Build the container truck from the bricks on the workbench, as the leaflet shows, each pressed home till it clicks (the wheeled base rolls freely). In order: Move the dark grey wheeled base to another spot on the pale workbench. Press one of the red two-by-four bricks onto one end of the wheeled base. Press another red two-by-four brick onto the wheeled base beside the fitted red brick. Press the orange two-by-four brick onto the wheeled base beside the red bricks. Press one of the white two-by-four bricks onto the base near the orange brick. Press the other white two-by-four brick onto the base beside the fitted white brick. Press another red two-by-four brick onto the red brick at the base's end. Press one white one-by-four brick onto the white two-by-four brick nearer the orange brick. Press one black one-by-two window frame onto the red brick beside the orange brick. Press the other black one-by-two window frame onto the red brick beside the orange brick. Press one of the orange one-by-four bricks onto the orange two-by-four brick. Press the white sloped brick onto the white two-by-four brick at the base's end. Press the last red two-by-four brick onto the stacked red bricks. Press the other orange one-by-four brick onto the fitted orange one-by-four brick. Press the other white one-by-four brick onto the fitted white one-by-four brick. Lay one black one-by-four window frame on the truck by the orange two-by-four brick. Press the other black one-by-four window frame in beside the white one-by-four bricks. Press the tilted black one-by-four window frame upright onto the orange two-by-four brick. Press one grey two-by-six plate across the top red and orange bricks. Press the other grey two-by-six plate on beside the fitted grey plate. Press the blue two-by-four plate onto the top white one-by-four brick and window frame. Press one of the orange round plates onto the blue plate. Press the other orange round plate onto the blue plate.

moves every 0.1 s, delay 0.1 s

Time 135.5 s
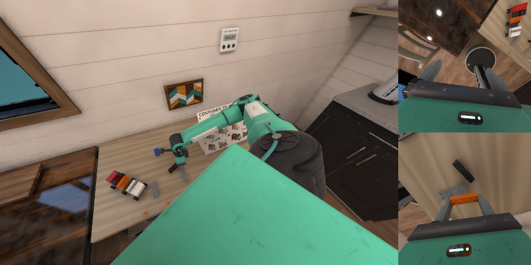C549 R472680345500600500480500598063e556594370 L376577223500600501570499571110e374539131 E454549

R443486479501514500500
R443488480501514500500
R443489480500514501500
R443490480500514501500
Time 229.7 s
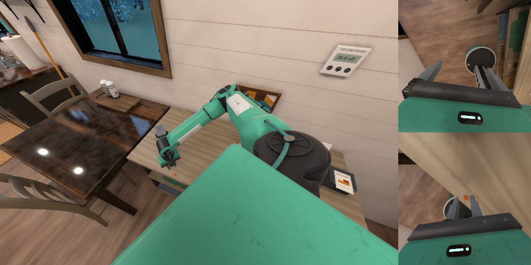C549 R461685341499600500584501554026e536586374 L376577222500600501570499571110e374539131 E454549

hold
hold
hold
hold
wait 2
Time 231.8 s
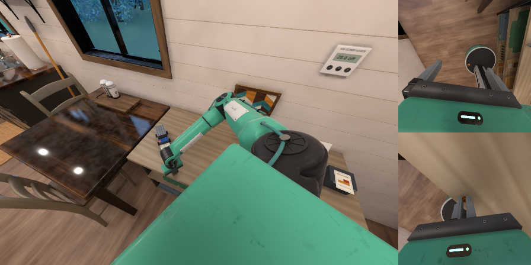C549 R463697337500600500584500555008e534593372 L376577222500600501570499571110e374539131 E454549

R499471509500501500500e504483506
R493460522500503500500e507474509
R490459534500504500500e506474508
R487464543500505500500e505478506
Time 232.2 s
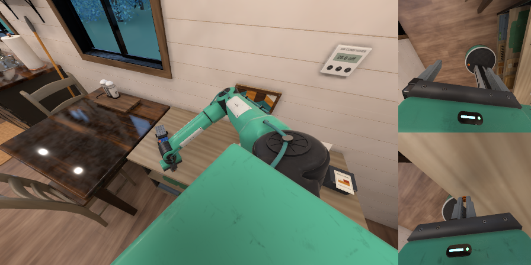C549 R462686342500600500585500553008e536586374 L376577222500600501570499571110e374539131 E454549

R485471550500506500500e501483504
R484476553500507500500e497486503
R484479553500507500500
R484483552501506500500
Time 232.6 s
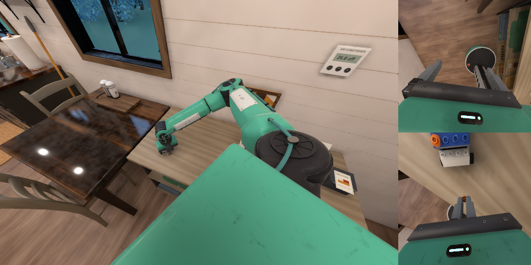C549 R455673363500600500589500546008e538578376 L376577222500600501570499571110e374539131 E454549

R485487550501505501500
R489495539
R493502527501502500500
R497504513
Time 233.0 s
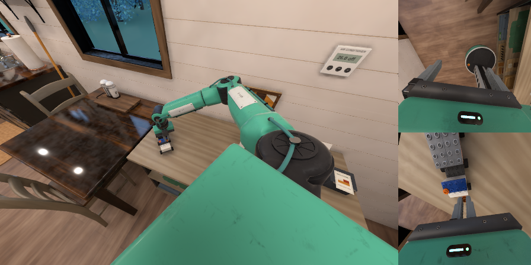C549 R448669385499600500592501539008e533577376 L376577222500600501570499571110e374539131 E454549

hold
hold
hold
hold
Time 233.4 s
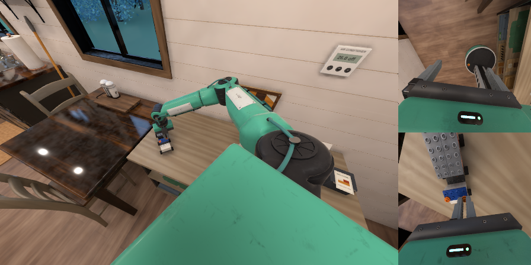C549 R448669387500600500592500538008e532577376 L376577222500600501570499571110e375539131 E454549

hold
R501503500499500500500
R501506500498500501500
R501506500
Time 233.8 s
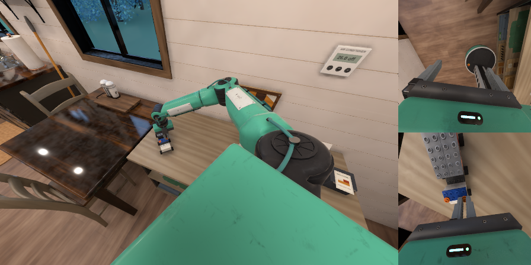C549 R448671387500600499592501538008e532578376 L376577222500600501570499571110e374539131 E454549

R501504500
R501507499
R501511499
hold
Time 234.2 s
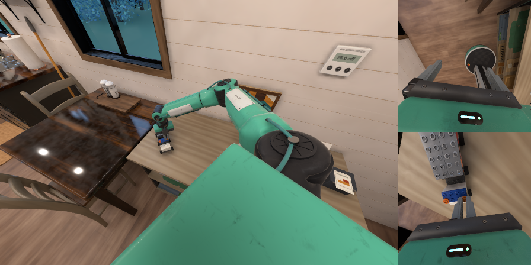C549 R447672388498600499592502538008e532579376 L376577222500600501570499571110e374539131 E454549

R501512498
R501512499499500499500
hold
hold
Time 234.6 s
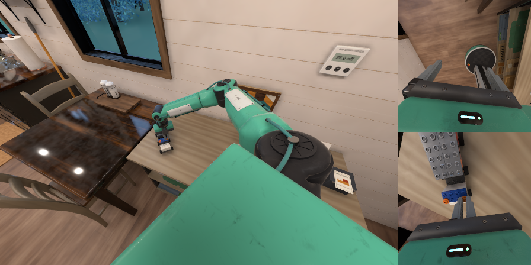C549 R447672389498600499593502538008e531579376 L375577223500600501570499571110e374539132 E454549

hold
R502508497
R502504497
R501500498
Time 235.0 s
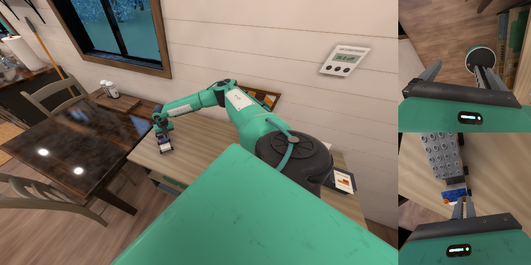C549 R447672388499600499593501538008e531579376 L375577223500600501570499571110e374539132 E454549

R501497498
R501496498
hold
hold
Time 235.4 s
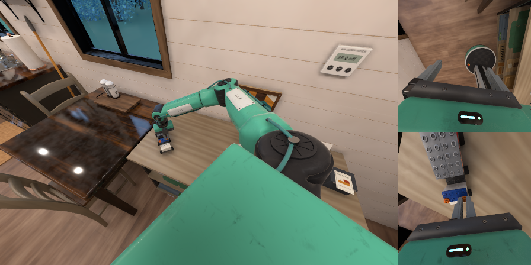C549 R448671387499600498592501538008e532579375 L376577222500600501570499571110e375539131 E454549

hold
hold
R501500501
R501501500
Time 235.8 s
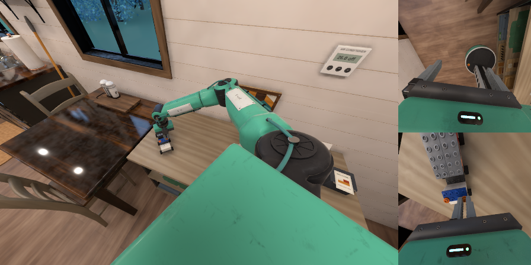C549 R448671387499600499592501538008e532578376 L376577222500600501570499571110e374539131 E454549

R501503499
R501507499
R501510500
R501511499
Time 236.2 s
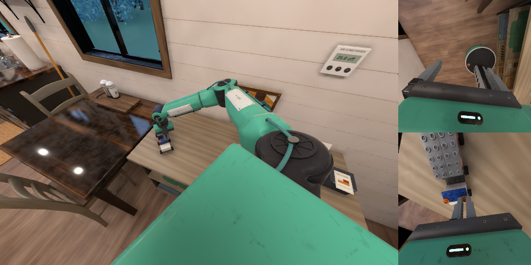C549 R447672388499600499593501538008e532579376 L376577222500600501570499571110e374539131 E454549

hold
R502511498499500499500
hold
hold
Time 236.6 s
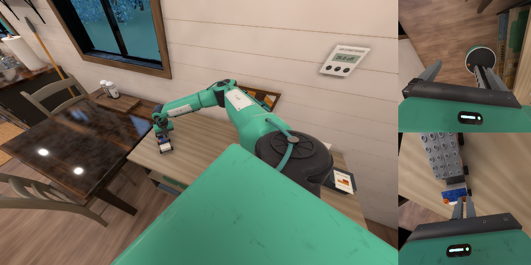C549 R447672389499600499593501537008e531579376 L375577223500600501570499571110e374539132 E454549

hold
hold
hold
hold
R502504498
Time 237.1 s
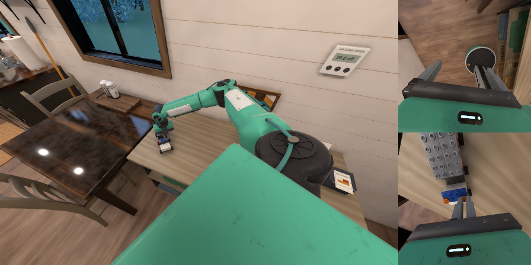C549 R447672389499600499593501537008e531579376 L375577223500600501570499571110e374539132 E454549

R502498498e499496501
R501496499
hold
hold
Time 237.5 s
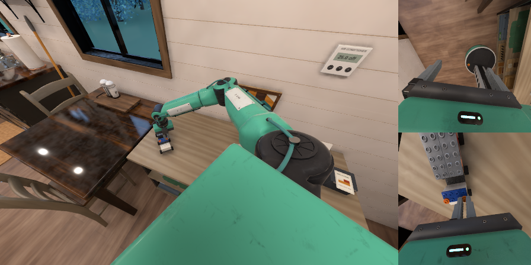C549 R447671387500600498593501538008e532577375 L376576222500600501570499571110e375539131 E454549

hold
hold
hold
hold
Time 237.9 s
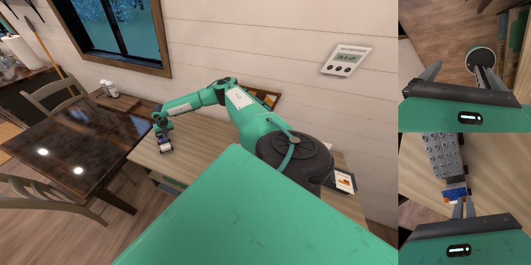C549 R447671387500600499593501538008e532577376 L376576222500600501570499571110e374539131 E454549

R501500501
R501502500
R501504500
R501507499
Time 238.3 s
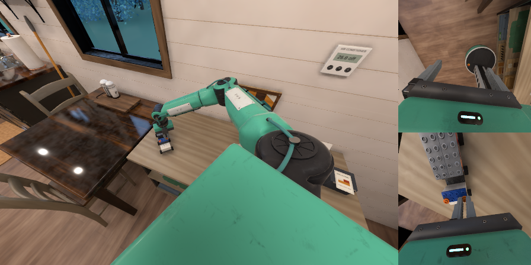C549 R447671388500600498593501538008e531578376 L376576222500600501570499571110e374539131 E454549

R501510499
R501511498
hold
hold
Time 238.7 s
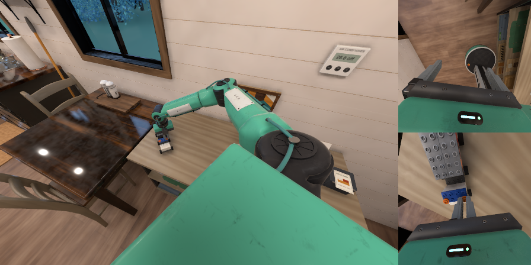C549 R447672389499600499593501537008e530579376 L376577223500600501570499571110e374539132 E454549

R502511499
R502511498
hold
hold
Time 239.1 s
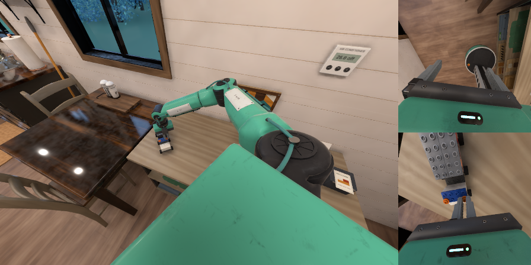C549 R447672389499600499593501537008e530578376 L375577223500600501570499571110e374539132 E454549

hold
hold
R502508498
R502504498
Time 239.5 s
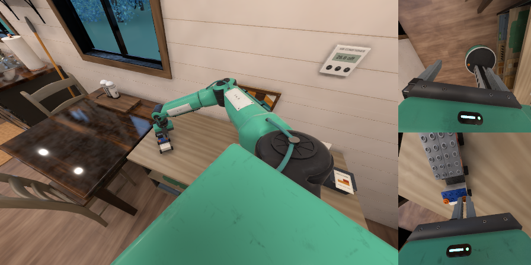C549 R447672389499600499593501537008e530578376 L375577223500600501570499571110e374539132 E454549

R501500498
R501497498
hold
R502497499
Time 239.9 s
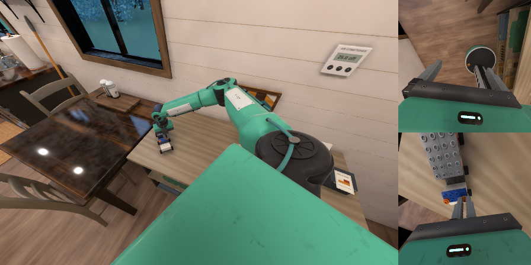C549 R447671388500600498593501538008e531578375 L376576222500600501570499571110e374539131 E454549

hold
hold
R501499500
R501499500499500500500
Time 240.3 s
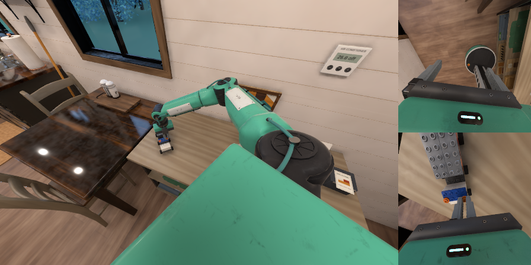C549 R447671388499600499593501538008e532578376 L376576222500600501570499571110e374539131 E454549

R501500500
R501503500
R501507500
R501510499
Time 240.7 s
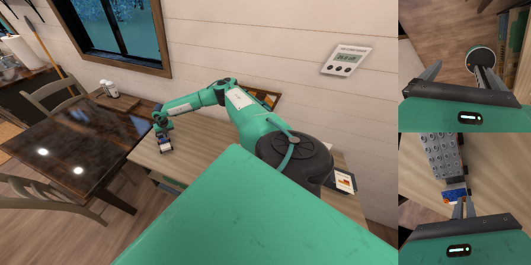C549 R447671388500600498593501538008e531578376 L376576222500600501570499571110e374539131 E454549

R501510498
hold
hold
hold
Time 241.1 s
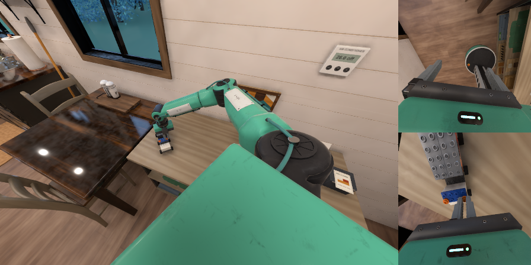C549 R447672389499600498593501538008e530579376 L376577223500600501570499571110e374539132 E454549

hold
hold
R502503498
R501498498
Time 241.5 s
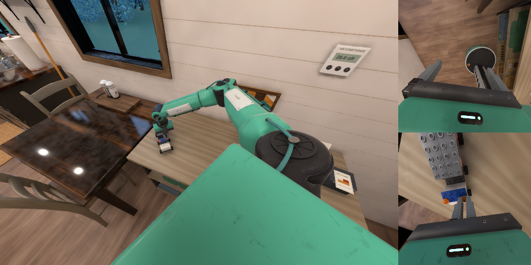C549 R447672389499600498593501537008e530579376 L375577223500600501570499571110e374539132 E454549

R501496500
hold
hold
hold
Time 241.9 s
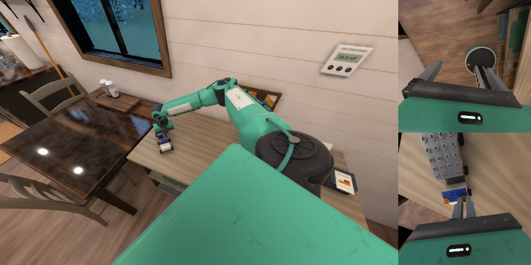C549 R448671388500600498593501538008e532578375 L376576222500600501570499571110e375539131 E454549

hold
hold
R500500499
R500500499500500499500
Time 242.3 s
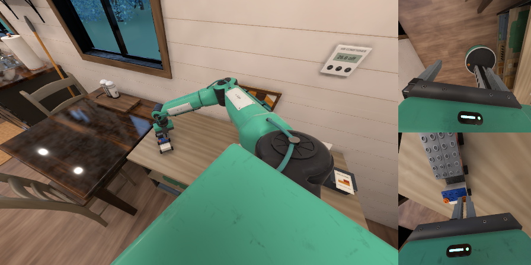C549 R447671388500600498593501538008e532578376 L376576222500600501570499571110e374539131 E454549

R500501499
R500503500
R501507500
R502510499
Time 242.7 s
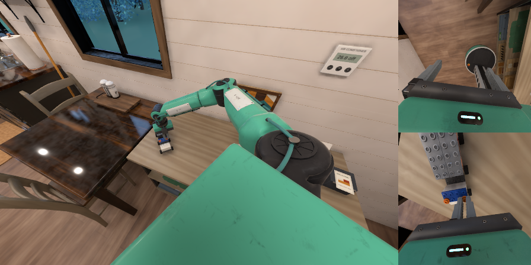C549 R447672388501600498593500538008e531578375 L376576222500600501570499571110e374539131 E454549

R502511499
R502511499
hold
hold
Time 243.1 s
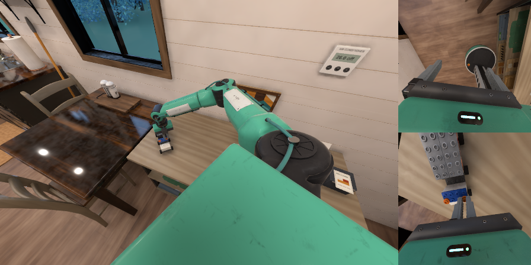C549 R446672389500600499593500538009e529579376 L376577223500600501570499571110e374539132 E454549

hold
hold
hold
hold
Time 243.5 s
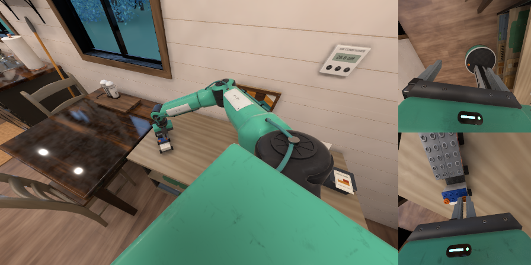C549 R446672389500600499593500538009e529579376 L375577223500600501570499571110e374539132 E454549

R502507498
R502504498
R502500499
R502497499
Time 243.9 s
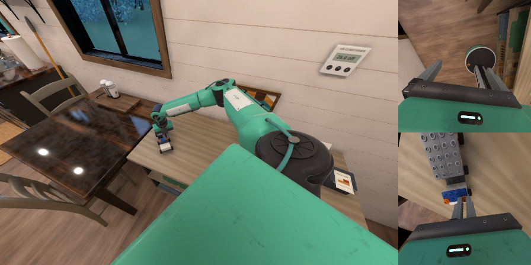C549 R447672388501600498593500538009e530579376 L376577223500600501570499571110e374539132 E454549

R502496499
hold
hold
R500499500
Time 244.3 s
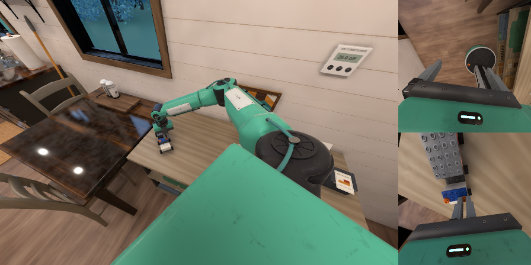C549 R447671388501600498593500538008e531578375 L376576222500600501570499571110e375539131 E454549

hold
hold
R501500500
R501501500
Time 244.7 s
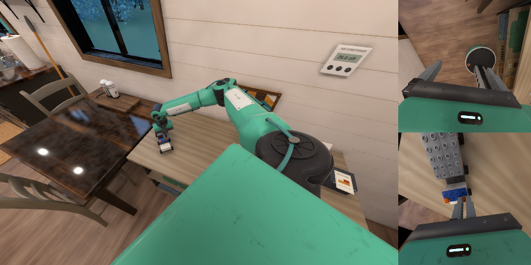C549 R447671388501600498593500538008e531578375 L376576222500600501570499571110e375539131 E454549

R501503500
R501507500
R501510499
R501508499
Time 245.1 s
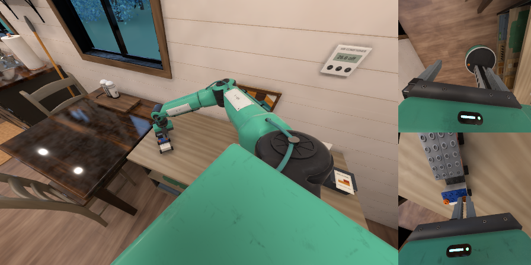C549 R447672388501600498593500538008e530579375 L376576222500600501570499571110e374539131 E454549

hold
hold
hold
hold
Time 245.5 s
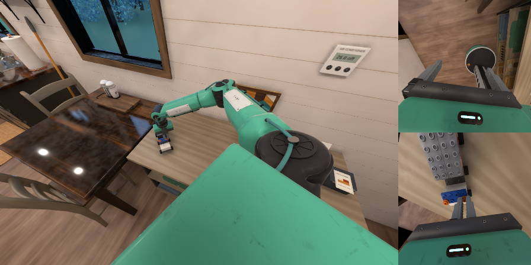C549 R446673389500600498593501538008e529580376 L376577223500600501570499571110e374539132 E454549

R502507498
R502506498
R502503498
R502500499499500500510
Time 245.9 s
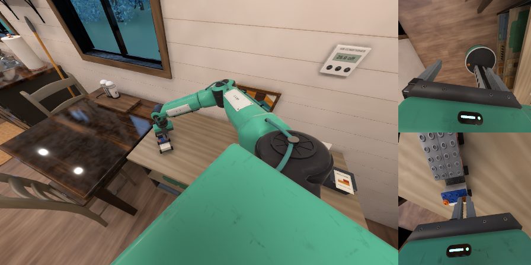C549 R447673389500600498593500538008e530579376 L376577223500600501570499571110e374539132 E454549

R501499499
hold
hold
R502496499
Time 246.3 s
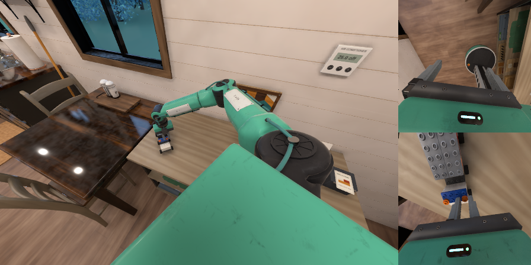C549 R447673388500600497593501538018e530579375 L376576222500600501570499571110e375539131 E454549

R502484500
R502470498500500500533e505482504
R510459486501500501500e516475506
R521454473502500501540e530477505
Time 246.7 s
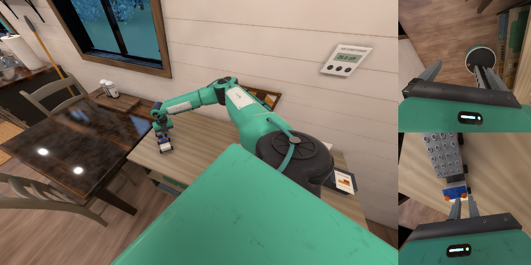C549 R447666388500600497593501538019e532575376 L376576222500600501570499571110e375539131 E454549

R527454466502500500519e535480503
R528458466501500500500e530480502
R523471470
R518482476
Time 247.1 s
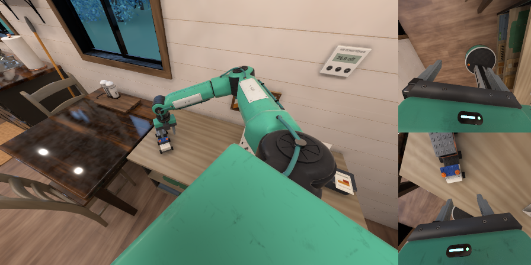C549 R458645373499600501593501538060e549564378 L376576222500600501570499571110e374539131 E454549

R510492486
hold
R502500499
hold
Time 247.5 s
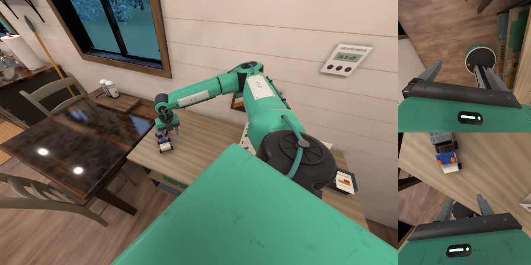C549 R462642368500600500593500538060e551563378 L376576222500600501570499571110e374539131 E454549

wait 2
R501499499
hold
R500498499
hold
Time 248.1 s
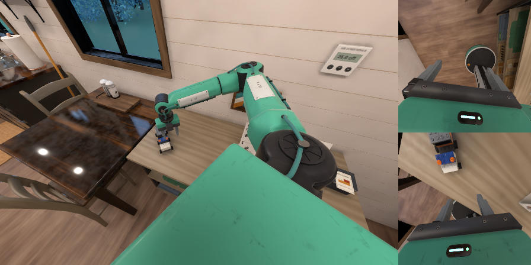C549 R462642368500600500593500538060e551563378 L376576222500600501570499571110e374539131 E454549

hold
hold
hold
hold
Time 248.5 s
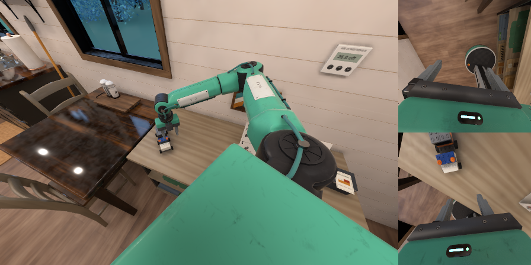C549 R462642368500600500593500538060e551563378 L376576222500600501570499571110e374539131 E454549

hold
hold
hold
hold
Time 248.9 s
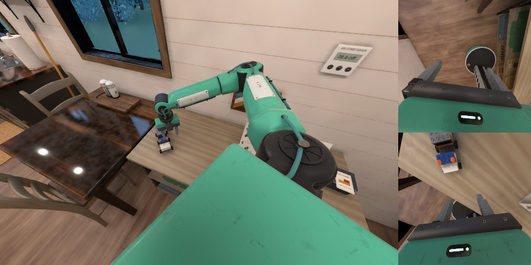C549 R462642368500600500593500538060e551563378 L376576222500600501570499571110e374539131 E454549

done
